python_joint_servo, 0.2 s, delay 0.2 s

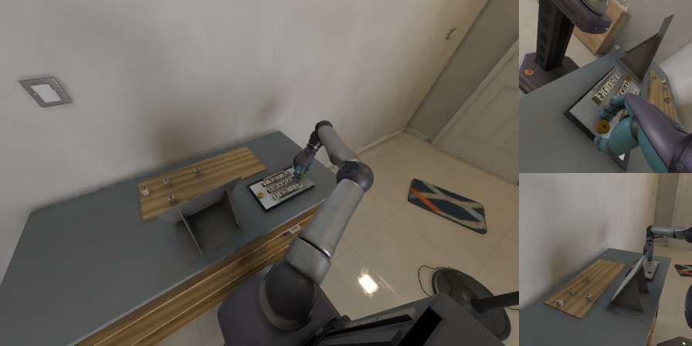R joints 70 73 61 44 -29 109 -130, 434 -394 792, 1 1 -100, -18 98 0, 36, tips 15 21 125, 24 72 125, 6 72 125, -9 40 66, -21 39 59. Torso joints 521. Base. Head -31 44. Camera 12 109 1410, 61 -36 -70, -51 -86 0
arm.servo_j([1.224, 1.275, 1.062, 0.763, -0.510, 1.895, -2.274])
arm.gripper.move(0.036)
arm.move_thumb(0.015, 0.021, 0.125)
arm.move_index(0.024, 0.072, 0.125)
arm.move_middle(0.006, 0.072, 0.125)
arm.move_ring(-0.009, 0.040, 0.066)
arm.move_little(-0.021, 0.039, 0.059)
torso.move(0.521)
base.move(0.000, 0.000, 0.000)
head.move(-0.537, 0.776)

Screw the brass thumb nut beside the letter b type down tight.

arm.servo_j([1.224, 1.272, 1.062, 0.774, -0.509, 1.888, -2.268])
arm.gripper.move(0.025)
arm.move_thumb(0.015, 0.027, 0.125)
arm.move_index(0.024, 0.067, 0.125)
arm.move_middle(0.006, 0.067, 0.125)
arm.move_ring(-0.010, 0.040, 0.066)
